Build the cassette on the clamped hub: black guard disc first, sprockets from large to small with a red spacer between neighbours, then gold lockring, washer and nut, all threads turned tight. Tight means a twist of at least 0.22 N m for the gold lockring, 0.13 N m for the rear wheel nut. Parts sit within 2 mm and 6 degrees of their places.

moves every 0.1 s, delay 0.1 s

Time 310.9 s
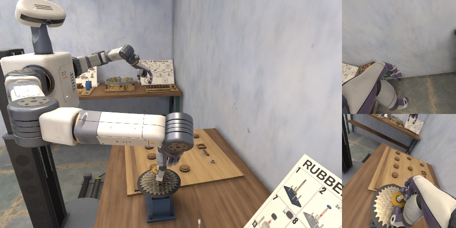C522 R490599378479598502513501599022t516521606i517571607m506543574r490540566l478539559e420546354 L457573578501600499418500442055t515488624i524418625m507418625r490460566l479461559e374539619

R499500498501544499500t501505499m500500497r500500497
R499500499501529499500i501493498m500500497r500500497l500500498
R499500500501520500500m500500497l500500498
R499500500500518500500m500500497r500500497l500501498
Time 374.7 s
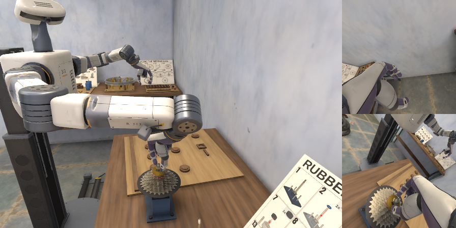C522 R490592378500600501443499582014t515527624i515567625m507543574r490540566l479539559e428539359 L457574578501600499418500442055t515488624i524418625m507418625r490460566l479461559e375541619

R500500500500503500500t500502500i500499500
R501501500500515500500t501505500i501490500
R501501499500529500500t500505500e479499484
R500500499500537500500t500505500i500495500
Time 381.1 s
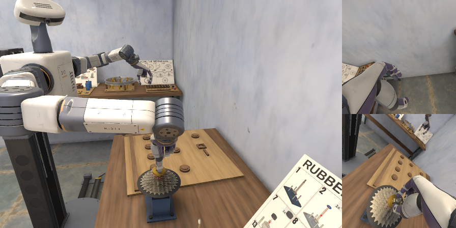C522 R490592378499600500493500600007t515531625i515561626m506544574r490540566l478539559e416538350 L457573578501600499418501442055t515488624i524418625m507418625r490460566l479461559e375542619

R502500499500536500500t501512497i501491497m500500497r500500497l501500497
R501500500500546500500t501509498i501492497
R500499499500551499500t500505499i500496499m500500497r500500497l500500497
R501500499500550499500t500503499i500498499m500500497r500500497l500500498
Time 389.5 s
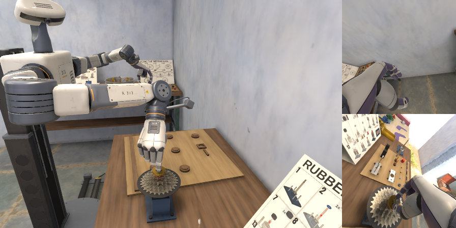C522 R490592377500600500498500400006t514531624i516559625m507545563r490543556l478542551e423534355 L457573578501600499418501442055t515488624i524418625m507418625r490460566l479461559e375542619

R500500500501441500500t499496500i500504500e455504472
R499500500500439500500
R499500500500439500500
R500501500500439500500i500502500m500500502r500499501l500499501
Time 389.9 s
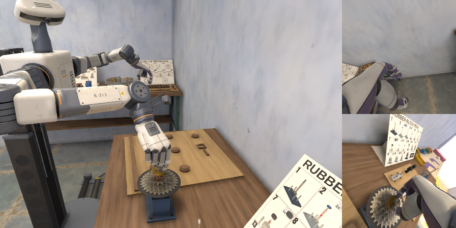C522 R490592377500600501566501425012t514526624i516562625m507545563r490543556l478542551e407536346 L457573578501600499418501442055t515488624i524418625m507418625r490460566l479461559e375542619

R500500501501444499500i499503500r500499502l500500503
R500500500501449499500t501501500m500499507r500498506l500499504
R500500500501453499500m500499504r500499504l501498506
R500500500501455499500i500501500m500499507r500498506
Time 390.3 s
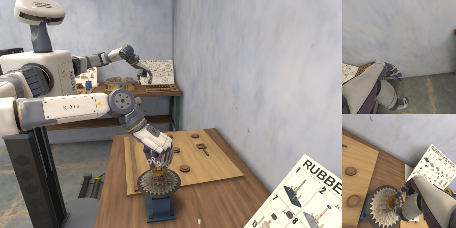C522 R490592377499600500600501493014t514526624i515565625m507544566r490542558l478541553e392539341 L457573578501600499418501442055t515488624i524418625m507418625r490460566l479461559e375542619

R500500500501456499500t501500500m499500505r500499505l501499502
R500500500501456499500m499500505l500500502
R501500500501455500500
R501500500501453500500r500500501e526494509 Le500500501
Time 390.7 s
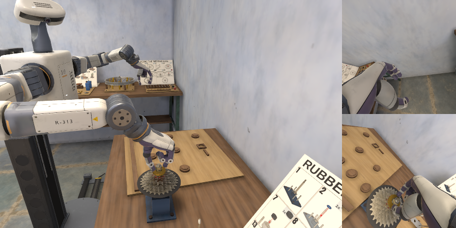C522 R490592377499600500586501551013t515527624i515567625m506543573r490540565l478540558e392540341 L457573578501600499418501442055t515488624i524418625m507418625r490460566l479461559e375542619

R500500500501449500500l501500501
R500499501500444499500
R499500501500440499500e550496525
R499500501500439500500 Le500499501
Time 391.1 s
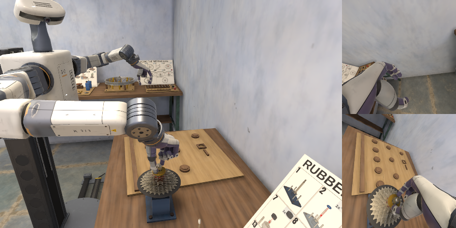C522 R490592377500600500534500594013t515527624i515567625m506543574r490540566l479540559e405538345 L457573578501600499418501442055t515488624i524418625m507418625r490460566l479461559e375542619

R500499500500439500500
R499500500500443500500
R499501500500463501500
hold
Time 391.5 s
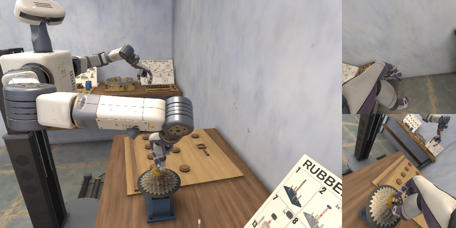C522 R490592378501600501455499589013t515527624i515567625m506543574r490540566l479540559e425537357 L457573578501600499418501442055t515488624i524418625m507418625r490460566l479461559e375541619

R499501499499497501500
hold
hold
hold
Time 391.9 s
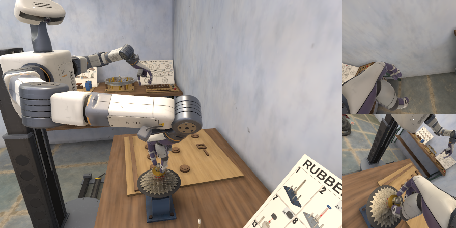C522 R489592377500600501443499582013t515527624i515567625m506543574r490540566l479540559e428537360 L457573578501600499418501442055t515488624i524418625m507418625r490460566l479461559e375541619

R501500500499516500500t500504500i500496500
R501500500499531500500i501491500
R500499499500541500500t500504500
R500499499501540500500t500504500i500496500e466500476
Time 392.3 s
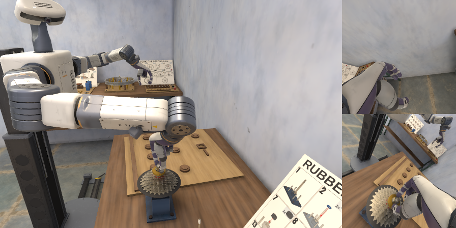C522 R490592378499600500466500594008t515530624i516562625m506543574r490540566l479540559e424538356 L457573578501600499418500442055t515488624i524418625m507418625r490460566l479461559e375541619

R500499500501534500500t500501500
R501500500500529500500t500505498i500495498m500500499r500500499l500500499
R501501500500536500500t501509497i501491497m500500497r500500497l500500497
R501500499500548500500t501510497i501490497
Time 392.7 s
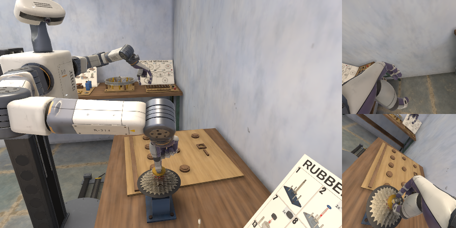C522 R490592378499600500512500599005t515531624i516560625m506543573r490540565l479540559e413538349 L457573578501600499418501442055t515488624i524418625m507418625r490460566l479461559e375541619

R500499499500553499500t501511497m500500497r500500497
R500499499500551499500m500500497r500500497l501501498
R501500500500548500500t501510498m500500497l501501498
R501500500500546500500m500500497r500500497l501501498
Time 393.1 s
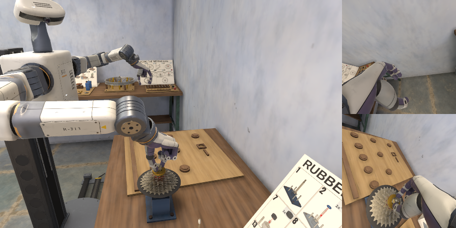C522 R490592377499600500573501569004t515532624i516560625m506544570r490540562l479540556e397539342 L457573578501600499418501442055t515488624i524418625m507418625r490460566l479461559e375541619

R501500500500544500500m500500497r500500497l500500498
R501500499500544500500
R501500499500543500500t502510497m500500497r500501497l500500498
R501500499500544500500
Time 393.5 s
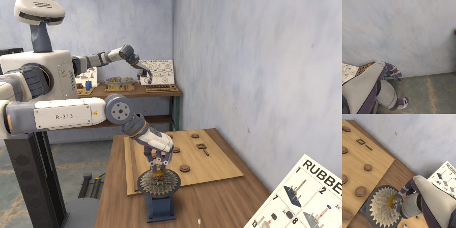C522 R490592377499600500599501515005t514532624i516559625m506544567r490540559l479540553e391540340 L457573578501600499418501442055t515488624i524418625m507418625r490460566l479461559e375541619

R501500499500548500500m500500497l500501498
R501500499500552500500
R501500499499556500500m500501498r499501499
R501500499499558501500e546483521
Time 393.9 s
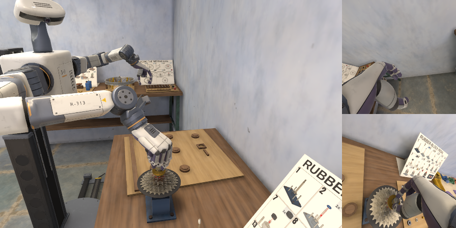C522 R490592377500600502587501451005t514531624i516559625m506544564r490541557l478541551e397540342 L457573578501600499418501442055t515488624i524418625m507418625r490460566l479461559e375541619

R501500499499559501500
R500500499499560501500t503511497r500502499e549484529
R500501499499560502500
R500500499499556502500
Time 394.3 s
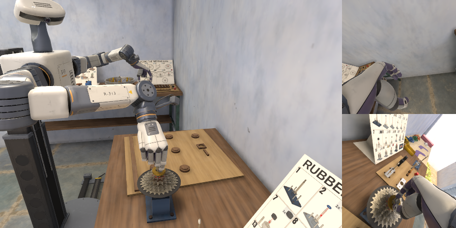C522 R490592377501600501525501403006t513531624i516558625m506545563r490543556l478542551e414535350 L457573578501600499418501442055t515488624i524418625m507418625r490460566l479461559e375541619

R501500500500537502500
R501500500500516501500
R500500499t505512497i501493498
hold
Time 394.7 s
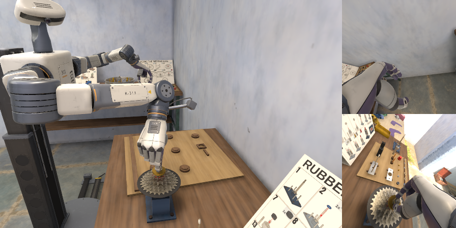C522 R490592377501600501483501401006t513531624i516558625m506545563r490543556l478542551e425534357 L457573578501600499418501442055t515488624i524418625m507418625r490460566l479461559e375542619

hold
hold
hold
R500500499500500500500
hold
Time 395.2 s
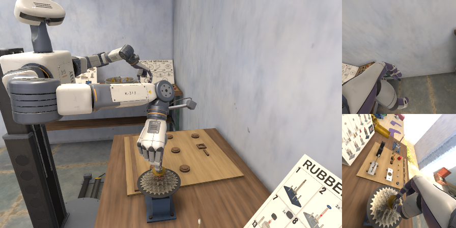C522 R490592377501600500483500401006t514531624i516559625m506545563r490543556l478542551e425534357 L457573578501600499418501442055t515488624i524418625m507418625r490460566l479461559e375542619

hold
hold
R501500499500489502500t503507498i501496498
R502500499501475502500t500501500i500499500
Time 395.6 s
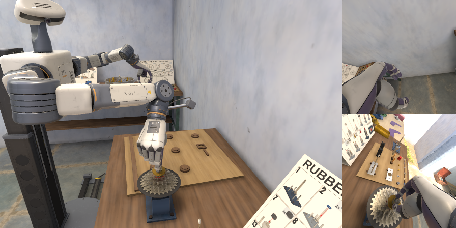C522 R490592377501600500484500401006t514531624i516559625m506545563r490543556l478542551e425534357 L457573578501600499418501442055t515488624i524418625m507418625r490460566l479461559e375542619

R502500499501459501500t500498500i500502500
R501500499501447500500t500496500i500504500
R500500499500441499500t500496500i500505500e455504472
R499500500500440499500
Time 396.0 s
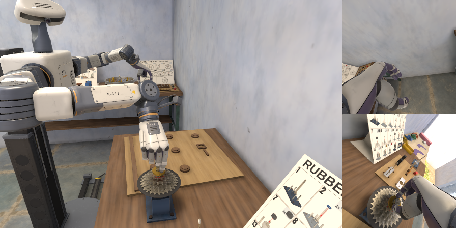C522 R491592377500600501541501409011t515528625i516562625m506545563r490543556l478542551e416535351 L457573578501600499418501442055t515488624i524418625m507418625r490460566l479461559e375542619

R499501500500439500500t499498500i499502500
R500501501500440500500t500500499i500502500m500500502r500499501l500499501
R500500500501444499500t500501500i499502500r500499502l501498503
R500500500501450499500t501501500m500499507r500498506l501498505
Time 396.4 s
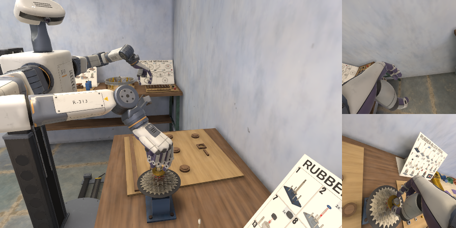C522 R490592377499600500595501467014t514526624i515565625m506545563r490543556l478541551e398538342 L457573578501600499418501442055t515488624i524418625m507418625r490460566l479461559e375541619

R500500500501453499500m500499504r500499504
R500500500501455499500m500499507r500499506
R500500500501457499500m500500505r500499505l500500502
R500500500501457500500m500500505
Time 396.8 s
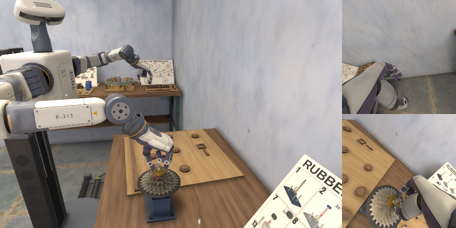C522 R490592377500600500595501530014t515526624i515567625m506543570r490541562l479539556e391540340 L457573578501600499418501442055t515488624i524418625m507418625r490460566l479461559e375541619

R500500501501455500500r500500502l500500502
R500499501501453500500m500500502r500500501e526495509 Le500500501
R500500500501448500500l500500502
R500499500501443499500
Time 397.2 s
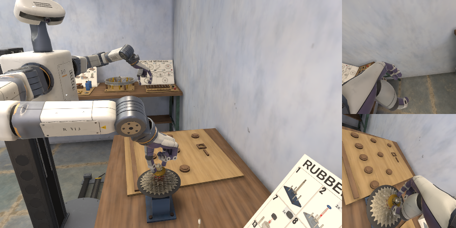C522 R490592377499600500560500580014t515526624i515567625m506543574r490540566l478539558e397539342 L457573578501600499418501442055t515488624i524418625m507418625r490460566l479461559e375541619

R500501501500440499500e550497525
R500501501500440500500
R499500500500439500500
R499500500500443501500e545498536
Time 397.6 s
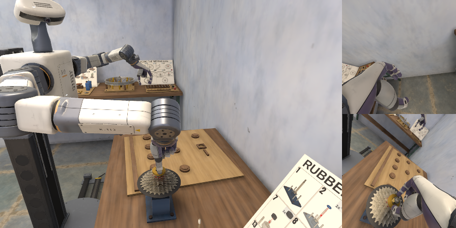C522 R490592377500600501483499599014t515526624i515567625m506543574r490540566l478539559e415538350 L457573578501600499418501442055t515488624i524418625m507418625r490460566l479461559e375542619

R499500500499462501500
R500500500499484501500
R499500499
hold
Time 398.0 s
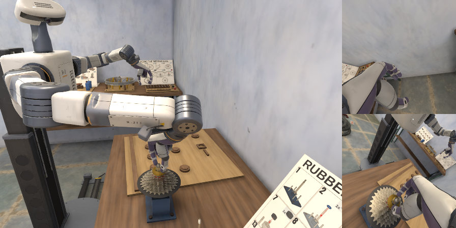C522 R490592378500600501443499582014t515526624i515567625m506543574r490540566l478539559e428537360 L457573578501600499418501442055t515488624i524418625m507418625r490460566l479461559e375542619

hold
R500501500499517500500t500505500i500495500
R500500500499535500500
R499500498500545500500t500505500i500495500
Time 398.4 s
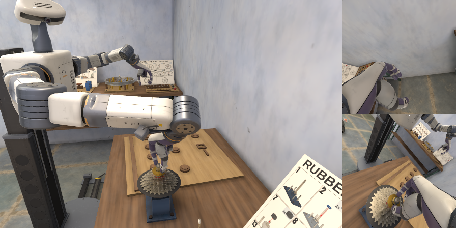C522 R490592378500600500454500589011t515528624i515565626m506543574r490540566l478539559e427538359 L457574578501600499418500442055t515488624i524418625m507418625r490460566l479461559e375542619

R499499499500544500500t500502500i501495500e462499474
R500500500501536500500
R501500501501530500500t501504499i501495499m500500499l501500500
R501501500500538500500t501508498i501492497m500500497r500500497l501500498
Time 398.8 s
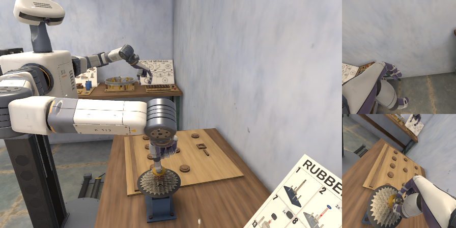C522 R490592377499600501507499600006t515531625i516561626m506543574r490540566l478539559e413538349 L457573578501600499418501442055t515488624i524418625m507418625r490460566l479461559e375542619

R501500499499551500500t501511497i501490496
R500500499500554500500m500500497r500500497l501500497
R500500499501550499500t501511497i502489497m500500497r500500497l501500497
R501500499500547499500m500500497r500500497
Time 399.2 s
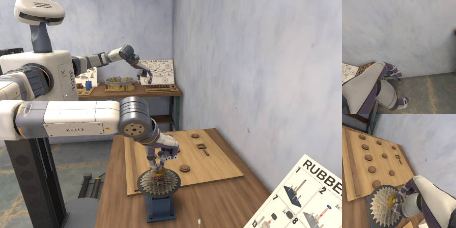C522 R490592377499600500566501575004t515533624i516560625m506543571r490540563l479539557e399539343 L457573578501600499418501442055t515488624i524418625m507418625r490460566l479461559e375542619

R501500499500544500500m500500497r500500497l500500498
R501500499500543500500m500500497r500500497l500500498
R501500499500544500500
R501500499500545500500m500500497r500501497l500501498
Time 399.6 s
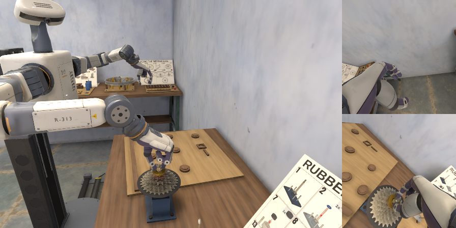C522 R490592377499600501597501524004t515533624i517560625m507544567r490540559l479539554e391540340 L457573578501600499418501442055t515488624i524418625m507418625r490460566l479461559e375542619

R501500499500546500500e513494504 Le500500501
R501501499500549500500
R501501499499554501500m500501498r499501499l500501499
R501500498499544500500
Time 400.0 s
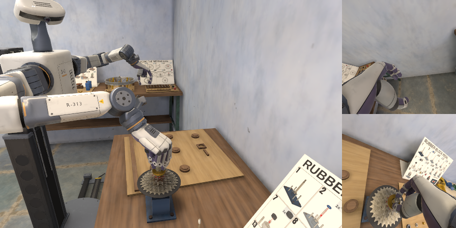C522 R490592377500600501592501460004t515532624i517559625m507544565r490541557l479540552e395538341 L457573578501600499418501442055t515488624i524418625m507418625r490460566l479461559e375542619

R501500499499524500500e519494508 Le500500501
Ri500491497m500501499r500501499l500501499
hold
hold
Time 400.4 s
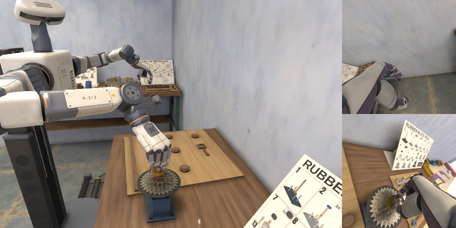C522 R490592377500600500576500435006t514531625i516558625m507545563r490542556l478542551e403537344 L457573578501600499418501442055t515488624i524418625m507418625r490460566l479461559e375542619

hold
R501500499500489500500t502509498i501494498r500501500
R501500499500476500500t500503499i500498499r500501500
R500501499500462500500t500499500i500501500r500499500
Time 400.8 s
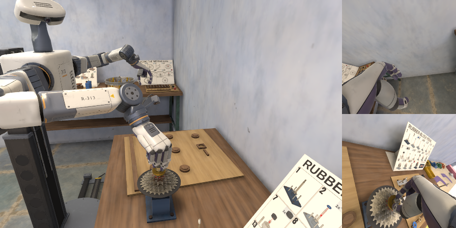C522 R490592377500600500581500442006t515531625i516558625m507545563r490543556l478542551e402537344 L457573578501600499418501442055t515488624i524418625m507418625r490460566l479461559e375542619

R500501500501453500500t499497500i500504500r500499500
R500500500501450500500t499495500i499506500m500500501l500500501
R500499500501452499500t499495500i499507500m500501503r500498503l500499501
R500499500501455499500t500498499m500498507r500499506l501498505
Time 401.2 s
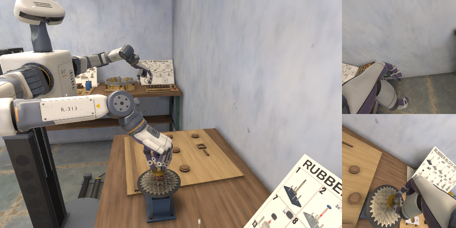C522 R490593377499600500600501499012t515527625i515563625m507545563r490542556l478542551e392539341 L457573578501600499418501442055t515488624i524418625m507418625r490460566l479461559e375542619

R501499501501456499500i500502500m500498508r500499505l501497505
R501500501501456499500t500501500l501498505
R500500501501455499500m499501503r500500502l500499504
R500500500501453499500m499500502r500500502l500500503e524495508 Le500500501
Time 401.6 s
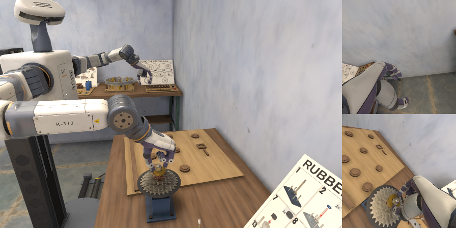C522 R490592377499600500583501556014t515526624i515567625m507543571r490540562l479539557e392539341 L457573578501600499418501442055t515488624i524418625m507418625r490460566l479461559e375542619

R500500500500450499500t500501500m500500502r500500502
R500499500500446499500m500500502r500500502
R499500501500444500500m500500502r500500502
R499500501501444500500r500500502e549497527 Le500500501
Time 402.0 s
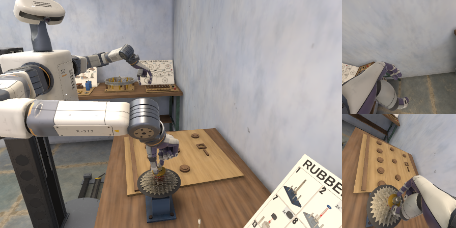C522 R490592377500600500527500596014t515527624i515567625m506544573r490540564l478539559e404538345 L457573578501600499418501442055t515488624i524418625m507418625r490460566l479461559e375542619

R500500501500456500500
R500499500500476500500
hold
hold
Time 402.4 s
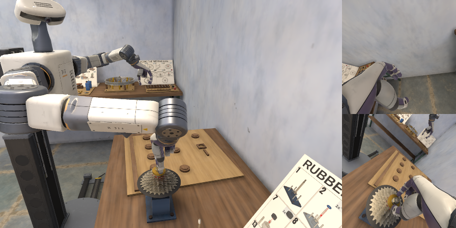C522 R490592378500600501478499597014t515527624i515567625m506543574r490540566l478539559e419537353 L457573578501600499418501442055t515488624i524418625m507418625r490460566l479461559e375542619

hold
hold
hold
R500501501500504500500t500505500i500496500
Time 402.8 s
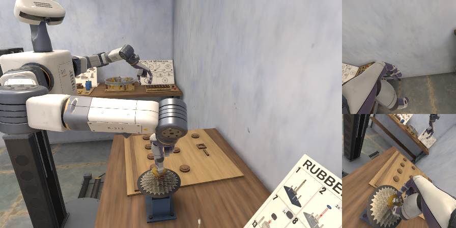C522 R490592377500600501477499597014t515527624i515567625m506543574r490540566l478539559e419537353 L457573578501600499418501442055t515488624i524418625m507418625r490460566l479461559e375542619

R500501501500509500500
R500501500500512500500t500505500i500496500
R501500500500511500500t500505500i500495500
R500500500500508500500t500499500i500495500
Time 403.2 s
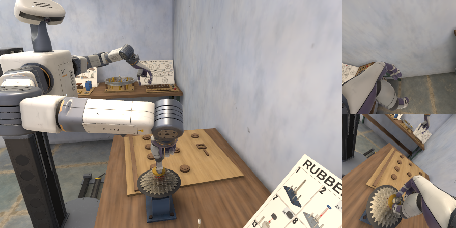C522 R490593377500600501489499599007t515531625i515563625m506543574r490540566l478539559e417538351 L457573578501600499418501442055t515488624i524418625m507418625r490460566l479461559e375542619

Rt500499500i500495500
R500500500500503500500t501508498i501494498
R500500500500504500500t502524492i503481493m500500497r500500498l501500498
R500500500500511500500t505536484i506470485r500500497
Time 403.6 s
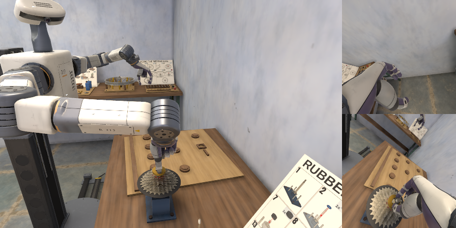C522 R490592378500600501496499600005t515531625i516560625m506543574r490540566l478539559e415538350 L457573578501600499418501442055t515488624i524418625m507418625r490460566l479461559e375542619

R500500500500519500500t505538481i507467482m500500497l501501497
R500500500500523500500t506538481i507467481m500500497r500500497
R501500500500524500500m500500497r500500497l501500498
R501500501500524500500m500500497l500500498
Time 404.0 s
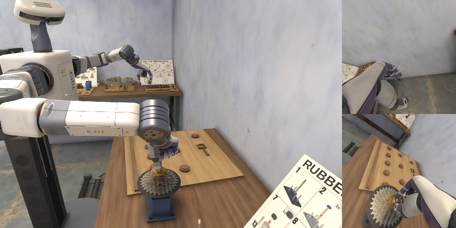C522 R490593377500600501521500598002t513534624i516559625m506544570r490540562l479540556e409538347 L457573578501600499418501442055t515488624i524418625m507418625r490460566l479461559e375542619

R501500500500525500500m500500497r500500497l500500498
R501499500500524500500
R501499500500524500500i506468482m500500497r500501497l500501498
R501500500500524500500
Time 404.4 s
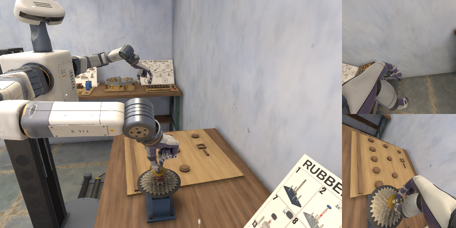C522 R490593378499600500552500585003t513533624i516558625m506544567r490540559l479540554e402539344 L457573578501600499418501442055t515488624i524418625m507418625r490460566l479461559e375542619

R501500500500524499500t509538481m500500497l500501498
R501499500500524499500t509537481m500500497r499501498
R501500500500524500500
R501500500500524500500
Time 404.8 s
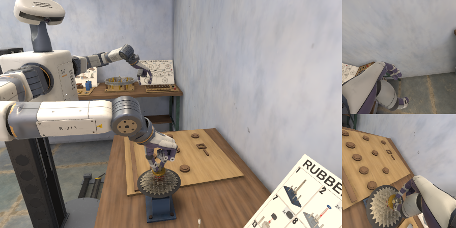C522 R490593377500600500577500564003t513533624i517558625m506544564r490541557l478541552e395539341 L457573578501600499418501442055t515488624i524418625m507418625r490460566l479461559e375542619

R501500500500524500500
R501500500500525500500m500501500r500502499l500501499
R501500500500525500500
R501500499500524500500
